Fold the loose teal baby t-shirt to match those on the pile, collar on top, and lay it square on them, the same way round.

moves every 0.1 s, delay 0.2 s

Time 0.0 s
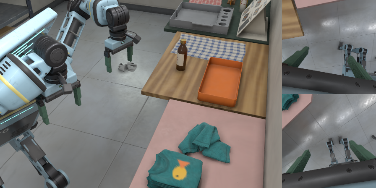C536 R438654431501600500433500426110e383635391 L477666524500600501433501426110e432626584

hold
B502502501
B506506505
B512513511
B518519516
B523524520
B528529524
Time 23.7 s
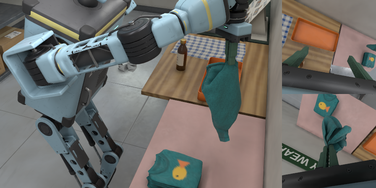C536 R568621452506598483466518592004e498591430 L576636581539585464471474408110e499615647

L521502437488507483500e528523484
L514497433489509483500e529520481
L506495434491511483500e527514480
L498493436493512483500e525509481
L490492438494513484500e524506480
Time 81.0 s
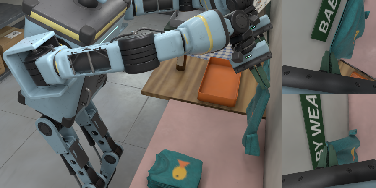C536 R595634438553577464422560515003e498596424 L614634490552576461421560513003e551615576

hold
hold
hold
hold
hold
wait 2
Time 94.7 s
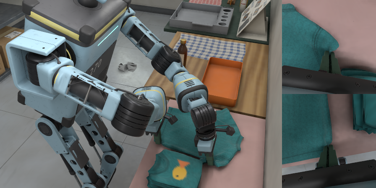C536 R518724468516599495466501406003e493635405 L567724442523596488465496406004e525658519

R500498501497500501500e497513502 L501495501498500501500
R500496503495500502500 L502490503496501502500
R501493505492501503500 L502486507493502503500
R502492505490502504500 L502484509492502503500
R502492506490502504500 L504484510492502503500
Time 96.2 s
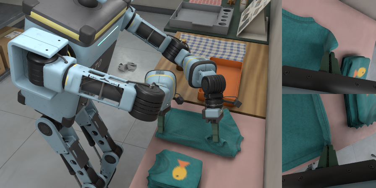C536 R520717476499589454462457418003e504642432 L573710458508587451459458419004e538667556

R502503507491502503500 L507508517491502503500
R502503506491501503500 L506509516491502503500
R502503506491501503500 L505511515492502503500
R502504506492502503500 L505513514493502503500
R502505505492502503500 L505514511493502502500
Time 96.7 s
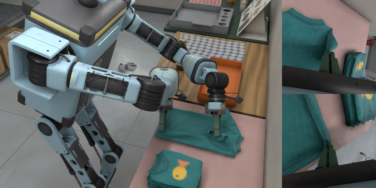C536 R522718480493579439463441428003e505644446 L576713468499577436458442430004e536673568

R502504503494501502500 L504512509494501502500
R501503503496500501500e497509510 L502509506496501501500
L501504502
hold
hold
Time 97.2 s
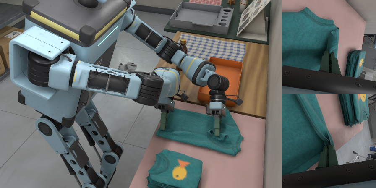C536 R523720482488570430465431437003e504649456 L578719473494569428459433439004e533677572

hold
hold
R500499502502500499517 L500499503500500501518
R501498504504500499500 L502498506
R503496508506499499500 L504496510502499499500
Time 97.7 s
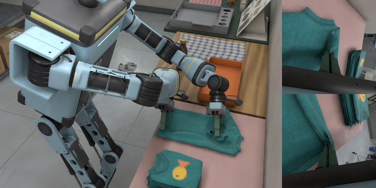C536 R523721482488570430465431437003e504649456 L578719473494569428458433439004e532677572

R504494510508498498500 L504495512505499498500
R504494509508498498500 L503494511505499499500
R503496507506499499500 L502496507503499499500
R501498505 L501498503
R500499502501500500500
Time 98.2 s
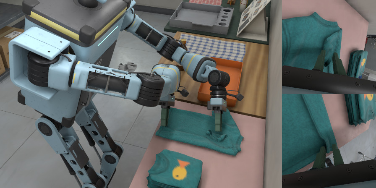C536 R524718486492579439464441428020e505646453 L580717479496573432459437434022e534675576

R500500500
hold
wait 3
R501495504503500499516 L502495506503499499516
R503490509507499498500 L505490514506498498500
R504485515510498497500 L507485521510497497500
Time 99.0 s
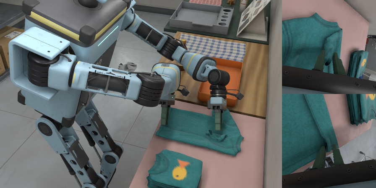C536 R525718487492580441464442427020e505646453 L580716479497574432458438434022e534675577

R505484520513498496500 L507484526513497496500
R506485522514498496500 L509485527514497495500e510480514
R508489523515498496500 L509490528514496495500
R508495524514498496500 L508495526514496495500
R507499525513498497500 L508499526514496495500
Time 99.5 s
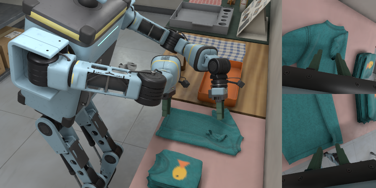C536 R527710496499591457464460416036e506641448 L584709491506585448459455421038e538667583

R507501526512499497500 L508501525514497495500
R509501526512499497500 L507502525514497496500
R509503527513498497500 L507503525514496496500
R509505527512498497500 L507504524513496495500
R507505522510499498500 L505505518511497496500
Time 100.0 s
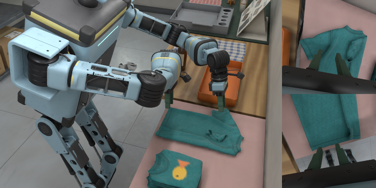C536 R532709510506598481464484408036e506642448 L588708505517595473462481410038e541662587

R505504517507499498500 L503504513508498497500
R503503508504500499500 L502503506
R501501502 L501501502
L500500500501500500500
hold
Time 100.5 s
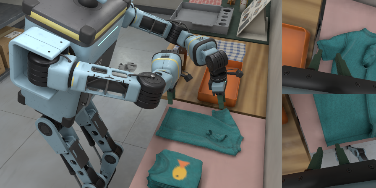C536 R535711520510599497466500406036e505645450 L591710514524596490466499406038e541660587

R500500500
hold
hold
L499501500
hold
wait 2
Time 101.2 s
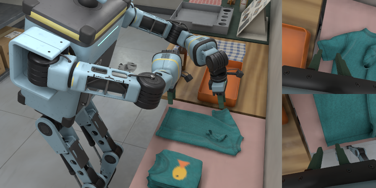C536 R535711520509600497466500406036e505645450 L591710514524597491466500406038e541660587

L498500491499500501462
L495500481499500502500
L492500471498500503500
L491500465498501504500e504499473
L490500462498501504500
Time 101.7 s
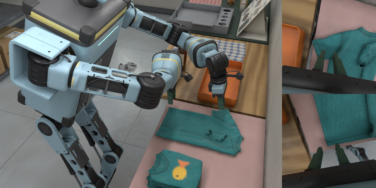C536 R535711520509600497466500406036e505645450 L589710509522597490466498406015e542661584

L491499462498501504500
L490500463497501504500
L491499463497501504500
L490503462498500504500
L490508460498500503500
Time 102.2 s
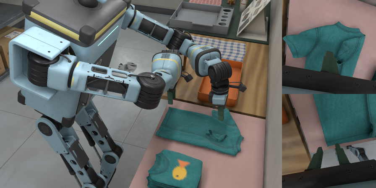C536 R535711520509600497466500406036e505645450 L584710488514598485465491407000e543661567

L491515466498501503500
L494520476
L497522489499500501500
L499520496
L500512500
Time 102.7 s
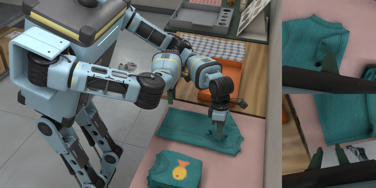C536 R535711520509600497466500406036e505645450 L579718471508598483464487408000e539662549

hold
hold
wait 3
L501501503
L503502506
L504502509e503498508
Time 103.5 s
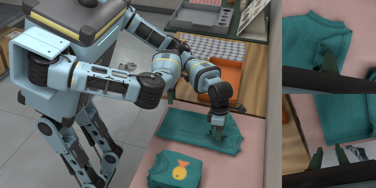C536 R535711520509600497466500406036e505645450 L579722471508598482465486408000e538664548

L505501512
L506501514
L505502513
L506501513
L506500513
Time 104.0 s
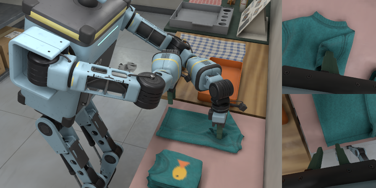C536 R535711520509600497466500406036e505645450 L581723476508598482465486408000e539664553

L506500514
L505501513
L505501513
L505500512
L505501511
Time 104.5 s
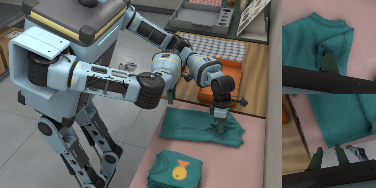C536 R535711520509600497466500406036e505645450 L585723483508598482465486408000e540665559

L504501508
hold
hold
hold
hold
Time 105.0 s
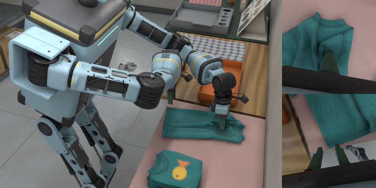C536 R535711520509600497466500406036e505645450 L587723488508598482465486408000e540665562

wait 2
L499500497
L497500494
L496500490
L495501487
L494500486
L494500487
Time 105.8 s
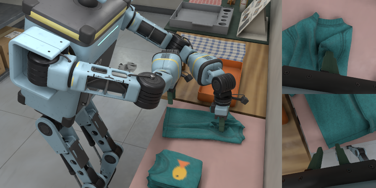C536 R535711520509600497466500406036e505645450 L586723486508598482465486408000e540665560

L494500486
L494500486
L494500486
L494500486
L494500486
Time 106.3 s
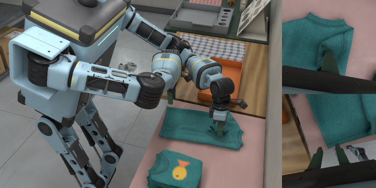C536 R535711520509600497466500406036e505645450 L582723478508598482465486408000e539665554

L495500487
L496500489
L497500492
hold
hold
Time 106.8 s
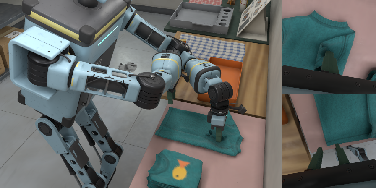C536 R535711520509600497466500406036e505645450 L580723471508598482465486407000e538664548

hold
hold
L500496500501500499536e503496502
L499491501501500498500e505494503
L498487502502499497500
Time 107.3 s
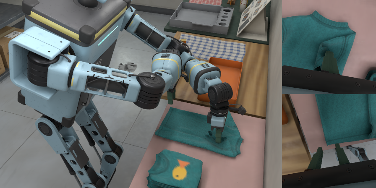C536 R535711520509600497466500406036e505645450 L579723470508598482465486407000e537664547

L498486504503499497500
L498487508504499496500
L499489511505499495500
L499493511505499496500
L500496509504499497500
